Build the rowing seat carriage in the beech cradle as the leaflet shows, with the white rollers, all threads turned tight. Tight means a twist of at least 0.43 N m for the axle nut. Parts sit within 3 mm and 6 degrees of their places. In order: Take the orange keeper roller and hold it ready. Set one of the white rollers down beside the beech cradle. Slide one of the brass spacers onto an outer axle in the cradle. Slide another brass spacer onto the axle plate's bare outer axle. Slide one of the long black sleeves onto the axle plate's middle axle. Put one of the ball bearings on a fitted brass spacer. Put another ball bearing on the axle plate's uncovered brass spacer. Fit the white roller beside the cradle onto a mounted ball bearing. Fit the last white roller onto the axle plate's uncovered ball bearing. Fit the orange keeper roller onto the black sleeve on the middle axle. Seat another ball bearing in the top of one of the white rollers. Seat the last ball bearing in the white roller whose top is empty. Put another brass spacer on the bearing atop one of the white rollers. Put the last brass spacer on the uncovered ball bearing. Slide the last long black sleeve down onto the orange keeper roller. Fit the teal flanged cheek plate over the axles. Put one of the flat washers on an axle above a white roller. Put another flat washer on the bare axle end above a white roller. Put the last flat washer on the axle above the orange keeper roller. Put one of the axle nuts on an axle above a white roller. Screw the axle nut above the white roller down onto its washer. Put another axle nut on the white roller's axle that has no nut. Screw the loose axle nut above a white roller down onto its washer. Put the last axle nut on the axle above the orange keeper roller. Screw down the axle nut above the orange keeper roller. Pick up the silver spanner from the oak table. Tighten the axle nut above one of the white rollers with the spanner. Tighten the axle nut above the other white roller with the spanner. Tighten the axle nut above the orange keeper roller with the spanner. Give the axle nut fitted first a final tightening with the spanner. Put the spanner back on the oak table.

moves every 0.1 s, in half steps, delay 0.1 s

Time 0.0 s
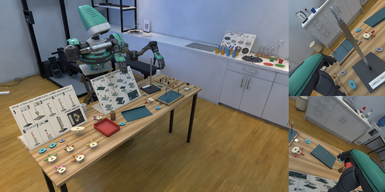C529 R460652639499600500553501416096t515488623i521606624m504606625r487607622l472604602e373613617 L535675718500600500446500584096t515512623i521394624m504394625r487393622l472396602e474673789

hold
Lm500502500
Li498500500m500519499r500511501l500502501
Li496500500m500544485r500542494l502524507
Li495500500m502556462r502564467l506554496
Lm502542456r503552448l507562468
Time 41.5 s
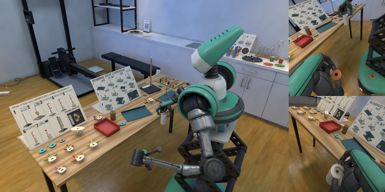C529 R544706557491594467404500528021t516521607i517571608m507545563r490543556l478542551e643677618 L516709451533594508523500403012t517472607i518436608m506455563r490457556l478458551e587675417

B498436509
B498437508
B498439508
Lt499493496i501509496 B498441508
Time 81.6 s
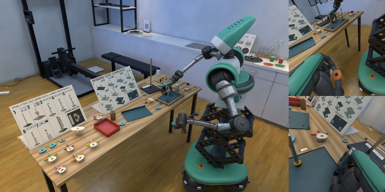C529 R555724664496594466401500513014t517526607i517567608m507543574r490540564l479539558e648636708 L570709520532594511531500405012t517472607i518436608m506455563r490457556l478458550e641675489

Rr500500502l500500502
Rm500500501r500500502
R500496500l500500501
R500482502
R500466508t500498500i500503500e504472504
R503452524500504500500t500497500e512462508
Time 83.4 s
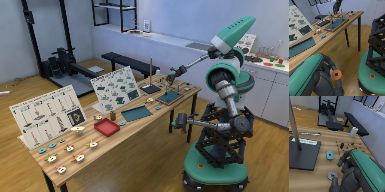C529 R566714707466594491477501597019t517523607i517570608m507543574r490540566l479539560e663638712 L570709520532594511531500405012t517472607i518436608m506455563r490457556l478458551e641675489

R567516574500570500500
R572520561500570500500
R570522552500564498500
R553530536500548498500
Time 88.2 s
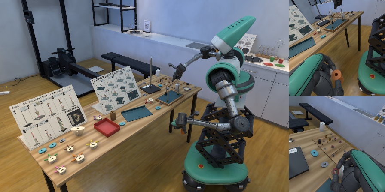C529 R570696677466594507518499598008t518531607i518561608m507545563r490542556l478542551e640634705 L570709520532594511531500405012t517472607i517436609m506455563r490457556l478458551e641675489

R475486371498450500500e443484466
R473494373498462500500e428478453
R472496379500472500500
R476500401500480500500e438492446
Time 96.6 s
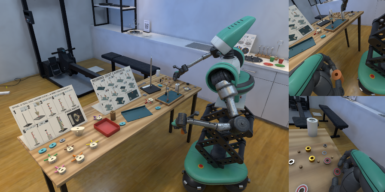C529 R583728754465594498495500600018t517524607i517570608m506543574r491540566l479539559e669635713 L570709520532594511531500405012t518472607i518436608m506455563r490457556l478458551e641675489

hold
Ri501495500
Ri500495500
Rt500501500i500495500
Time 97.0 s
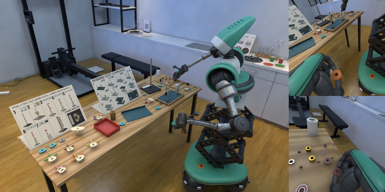C529 R583728754465594499495500600010t518529607i518564608m506543574r491540566l479539559e669635713 L570709520532594511531500405012t518472607i518436608m506455563r490457556l478458550e641675489

Rt500502500i500495500
Ri500499500
Rt500501499i500498499r499501499
Rt500503498i501496498m500500497r500500497l500500498
hold
Rt500505498i501494498m500500497r500500497l501500497
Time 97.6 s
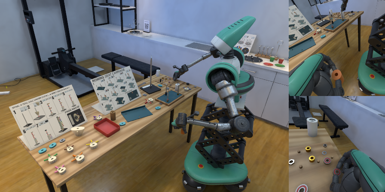C529 R583728754465594499495500600008t518530606i518562608m506543572r490540564l479539558e669635713 L570709520532594511531500405012t518472607i518436608m506455563r490457556l478458551e641675489

Rm500500497r500500497
Rm500500497r500500497l501501498
Rm500500497r500500497l500500498
Rm500500497r500500497l500500498
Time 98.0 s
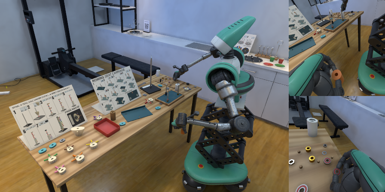C529 R583728754465594499495500600007t518530607i518562608m506543568r491540561l479540555e669635713 L570709520532594511531500405012t518472607i518436608m506455563r490457556l478458551e641675489

hold
Ri501494497m500500497r500501498l500501498
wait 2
Rm500501498r499501498l500501498
R500496500
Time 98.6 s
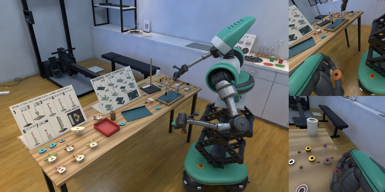C529 R583728754465594499495500600007t518530607i518562608m506544564r491541558l479541552e669635713 L570709520532594511531500405012t518472607i518436608m506455563r490457556l478458551e641675489

R500480496500498500500
R499460486500492500500m500501499r500502499
R499452460500478500500
R500452434500462500500
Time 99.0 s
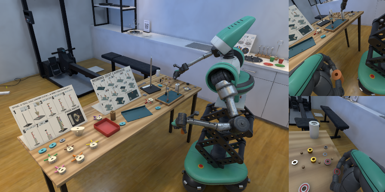C529 R583722750466594496488500599008t518531607i518562608m506545562r490542556l478541551e674632714 L570709520532594511531500405012t518472607i518436608m506455563r490457556l478458550e641675489

R499456406500446500500
R498456386500434500500
R498456376500428500500
R497454374498426500500
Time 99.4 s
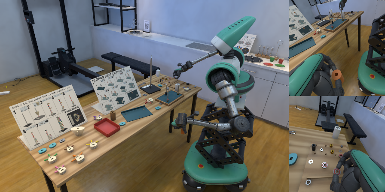C529 R583714731469594485454499589008t518531607i518562608m506545562r490543556l478541551e683630713 L570709520532594511531500405012t518472607i518436608m506455563r490457556l478458551e641675489

R495454372498426500500 Lt499494497
R495454372500428500500
R495456372500428500500
R493456372498428500500
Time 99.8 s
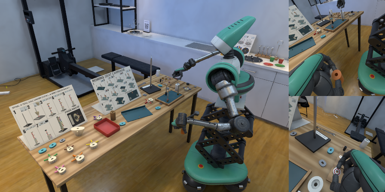C529 R583704701483594471413500549008t518531607i518562608m506545562r490543556l478541551e691628712 L570709520532594511531500405012t517472607i518436608m506455563r490457556l478458551e641675489

R493456374498428500500
R494458380500432500500
R496466402500444500500
R495474428498458498500
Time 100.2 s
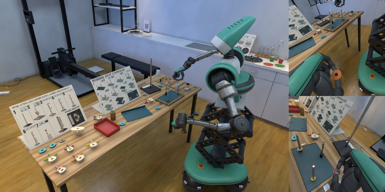C529 R582695678498594466400500506008t518531607i518562608m506545562r490543556l478541551e686626713 L570709520532594511531500405012t517472607i518436609m506455563r490457556l478458551e641675489

R499486460498478498500
R499494484498492500500
hold
hold
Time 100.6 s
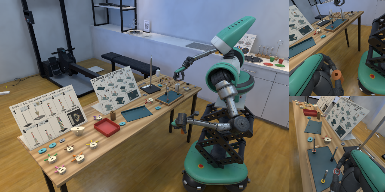C529 R582693672502594466400500495008t518531607i518562608m506545562r490543556l478541551e684625713 L570709520532594511531500405012t517472607i518436609m506455563r490457556l478458551e641675489

R500502488
R501506474
R501508466
R501508470
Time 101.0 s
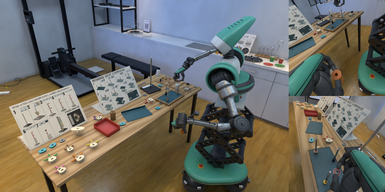C529 R582694668502594465400500495008t518531607i518562608m506545562r490543556l478541551e682626714 L570709520532594511531500405012t517472607i518436609m506455563r490457556l478458550e641675489

R501510482e488494500
R502512492
R500512498
R500512500
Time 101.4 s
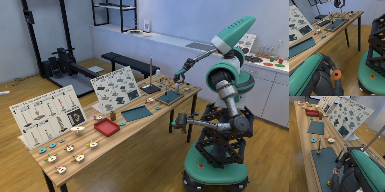C529 R583697666502594465400500496008t518530607i518562608m506545562r490543556l478541551e681625714 L570709520532594511531500405012t517472607i518436609m506455563r490457556l478458551e641674489

hold
R500502500
R500500500
hold
R500504500
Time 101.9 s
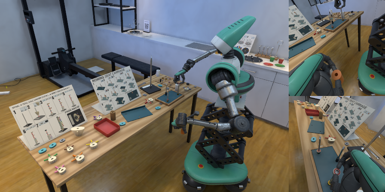C529 R583698666502594465400500496008t518530607i518562608m506545562r490543556l478541551e680625714 L570709520532594511531500405012t517472607i518436609m506455563r490457556l478458551e641674489

R500524500
R500548500
R500568500
R498574500
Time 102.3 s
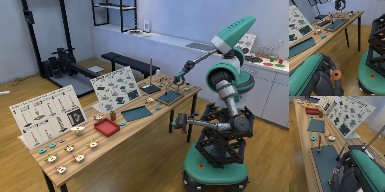C529 R583704666502594465400500495008t518530607i518562608m506545562r490543556l478541551e677627714 L570709520532594511531500405012t517472607i518436609m506455563r490457556l478458551e641674489

R498574500
R500568500
R500552500
R500536500t500503499i501495498
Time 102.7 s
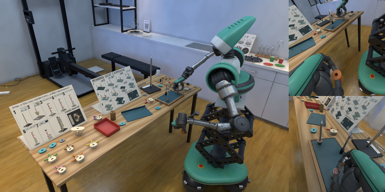C529 R583719666502594465400500495008t518530607i518562608m506545562r490543556l478541551e672632714 L570709520532594511531500405012t517472607i518436609m506455563r490457556l478458550e641674489

R500518500t500501499i500498499
Rt500499500i500501500
Rt500498500
Rt500497500i500502500
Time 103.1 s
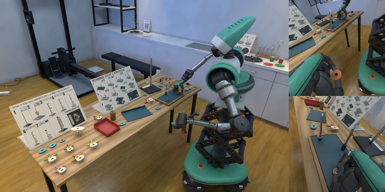C529 R583722666502594465400500496010t518529607i518562608m506545562r490543556l478541551e671633714 L570709520532594511531500405012t517472607i518436609m506455563r490457556l478458550e641674489

Rt500497500i500503500
Rt499494501i499507500m500499502r500499501l500499501
Rt499496500i499507500m500499506r500497503l501498503
Rr500498506l500498505
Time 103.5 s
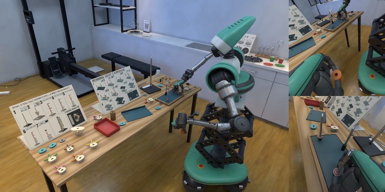C529 R582723666502594465400500496018t517524607i517569608m506544565r490541557l478540552e671633714 L570709520532594511531500405012t517472607i518436609m506455563r490457556l478458551e641674489

Rm500500506
Rm500500506r500500503
Rm500500505r500500502l500501503
Rm500500504r500500502
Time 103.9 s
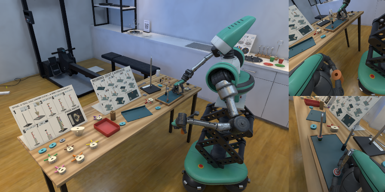C529 R582723666502594465400500496019t517523607i517571608m506544572r490540562l478539556e671633714 L570709520532594511531500405012t517472607i518436609m506455563r490457556l478458550e641674489

Rr500500502
Rr500500502l501500501
Rr500500502
Rr500500502l501500501
R500496502l500499501
R500480510e504482502
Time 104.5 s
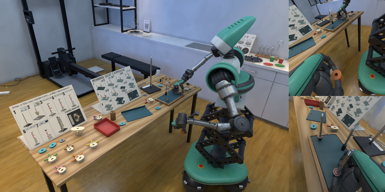C529 R582722666502594465400500496019t517523607i517571608m506544574r490540566l479540559e671633714 L570709520532594511531500405012t517472607i518436609m506455563r490457556l478458551e641674489

R501460520500502500500t500498499i500502499
R504448544500512500500t498492500i499508499
R508444568500524500500t498490503i498509503
R517448591500542500500
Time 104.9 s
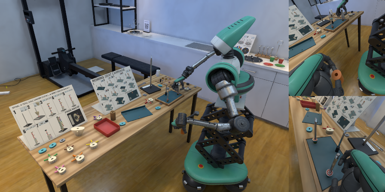C529 R583713674499594465400500504029t516517607i516577608m506544574r490540566l478539560e679629714 L569709520532594511531500405012t517472607i518436609m506455563r490457556l478458551e641675489

R522456599500554500500i499503502
R519482581500548500500
R512504554500532500500
R505512526500516500500
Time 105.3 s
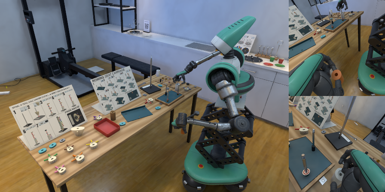C529 R586708691488594468406500535034t515513610i515580610m506544574r490540566l478539560e691629712 L570709520532594511531500405012t517472607i518436609m506455563r490457556l478458551e641675489

hold
hold
R502500500
hold
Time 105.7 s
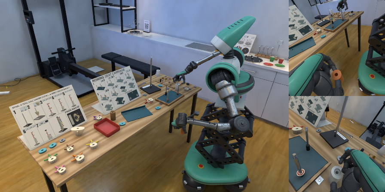C529 R586709692487594468407500537034t515513610i515580610m506544574r490540566l478539560e692630712 L570709520532594511531500405012t517472607i518436609m506455563r490457556l478458551e641675489

R500502502
R494512504502502498500
R488522508
R488524508
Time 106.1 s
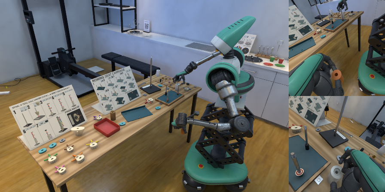C529 R586711692488594469407500538034t515513610i515580610m506544574r490540566l478539560e691630712 L570709520532594511531500405012t517472607i518436609m506455563r490457556l478458551e641675489

R492522506
R498522502
R500520500
R500512500
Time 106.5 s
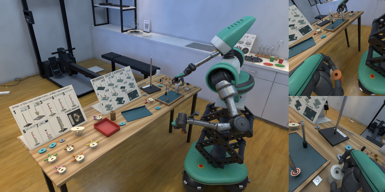C529 R584716694487594469407500538034t515513610i515580610m506544574r490540566l478539560e687631713 L570709520532594511531500405012t517472607i518436609m506455563r490457556l478458550e641675489

hold
hold
Rt501503497i501497497
Rt501505497i501495497
Rm500500501
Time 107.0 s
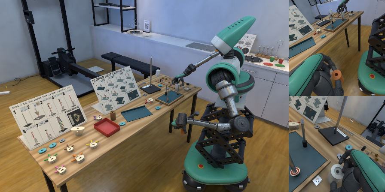C529 R584716694487594469407500538030t516516608i516577608m506544573r490540566l478539560e686631713 L570709520532594511531500405012t517472607i518436609m506455563r490457556l478458550e641675489

Rt501504499i501495500
Rt501505499i501495500
Ri501495500
Rt500502500i500495500
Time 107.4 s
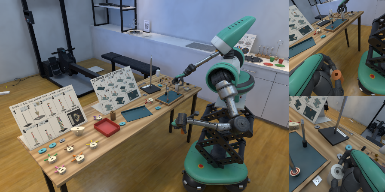C529 R584716694487594469407500538023t517520606i517572608m506544573r490540566l478539560e686631713 L570709520532594511531500405012t517472607i518436609m506455563r490457556l478458551e641675489

Rt500498500i499500500
Rt500502499i500497499m500499500r500500499
Rt500506498i501494497m500500497r500500497l501500497
Rt500510498i501491497
Rt500508498m500500497r500500497
Rt500510498i501490497m500500497r500500497l501501497
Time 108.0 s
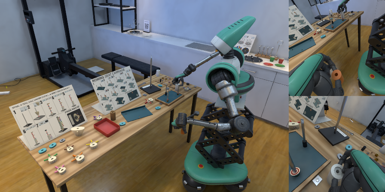C529 R584716694487594469407500538021t517521606i517570607m506544570r490540563l479539557e686631713 L570709520532594511531500405012t517472607i518436609m506455563r490457556l478458551e641675489

Rm500500497
Rm500500497r500500497
Ri502490497m500500497r500500497l500500498
hold
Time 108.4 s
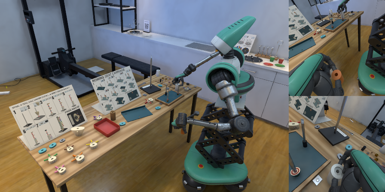C529 R584716694487594469407500538021t517521607i517570607m506544567r491540560l479540554e686631713 L570709520532594511531500405012t517472607i518436609m506455563r490457556l478458551e641675489

Rm500500497r500501498l500500498
hold
hold
R500484498500498500500m500501499r499501499l500501499
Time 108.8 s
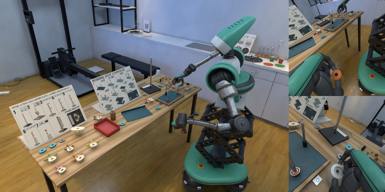C529 R584716694487594469407500538021t517522607i517570608m506544564r491541558l479540552e686631713 L570709520532594511531500405012t517472607i518436609m506455563r490457556l478458551e641675489

R500464494500494500500
R497442482500482500500
R495430470500470500500t501506498i501492498r500501499l500501499
R490416456500456500500t501507497i501492497
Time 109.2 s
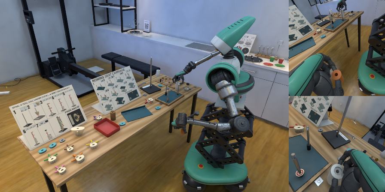C529 R584707690491594468404500527021t516522607i517570608m506545563r490542557l479541551e689629712 L570709520532594511531500405012t517472607i518436609m506455563r490457556l478458550e641675489

R488402446500448500500t501508497i501491496r500501499
R490396442498456500500t500509497i501490496r500501499
R494402444498472500500
R500426448498494500500
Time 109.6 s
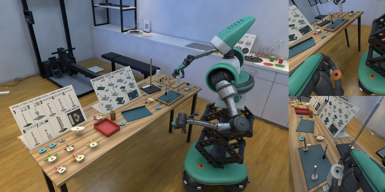C529 R583689681500594466400500500021t517522607i517570608m506545563r490543556l478542551e688626713 L570709520532594511531500405012t517472607i518436609m506455563r490457556l478458551e641675489

R502452456498510500500
R503478474498512500500
hold
R500498500
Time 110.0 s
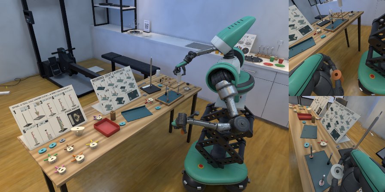C529 R583681673499594466400500504021t517522607i517570608m506545563r490543556l478542551e689624713 L570709520532594511531500405012t517472607i518436609m506455563r490457556l478458551e641675489

hold
R500500498
R499500484
R499500470
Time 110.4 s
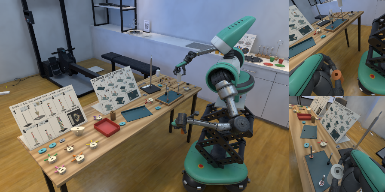C529 R583681672499594465400500504021t517522607i517570608m506545563r490543556l478542551e688624713 L570709520532594511531500405012t517472607i518436609m506455563r490457556l478458551e641675489

R499502462
R499504466
R499508476
R500512490
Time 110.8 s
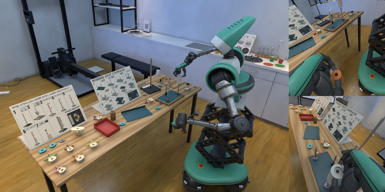C529 R582682666499594466400500504021t517522607i517570608m506545563r490543556l478542551e686624713 L570709520532594511531500405012t517472607i518436609m506455563r490457556l478458550e641675489

R500514498 Lt501494498
R502512500
R500512500
R500512500e494494500
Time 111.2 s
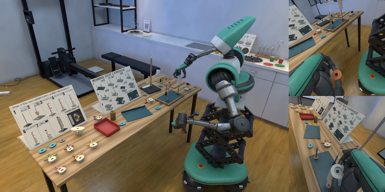C529 R583684665499594465400500504021t517522607i517570608m506545563r490543556l478542551e685625713 L570709520532594511531500405012t518472607i518436608m506455563r490457556l478458551e641675489

hold
hold
hold
R502522500
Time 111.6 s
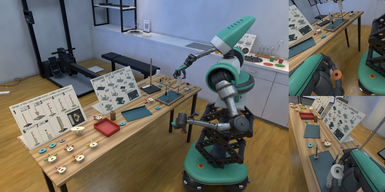C529 R582686665499594466400500504021t517522607i517570608m506545563r490543556l478542551e685624713 L570709520532594511531500405012t518472607i518436608m506455563r490457556l478458550e641675489

R500546500
R500564502
R500568502
R500568500
